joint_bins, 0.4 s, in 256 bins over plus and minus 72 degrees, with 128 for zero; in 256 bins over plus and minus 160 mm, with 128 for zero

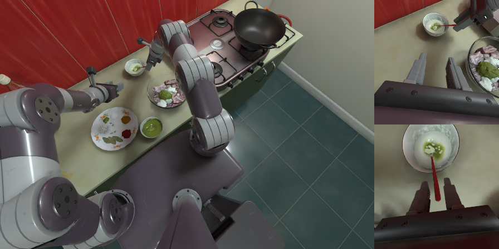R joints 16 64 17 54 43 38 87, 640 -262 65, 35 33 -88, 69 -73 0, 30. L joints -17 15 55 79 126 26 33, 536 -44 181, 54 -54 -65, -71 -70 0, 41. Torso joints 785. Camera -12 -36 795, 28 -22 -93, -62 -79 0

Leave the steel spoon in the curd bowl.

130 117 131 136 128 128 126 90 128 128 128 128 128 128 128 112 128
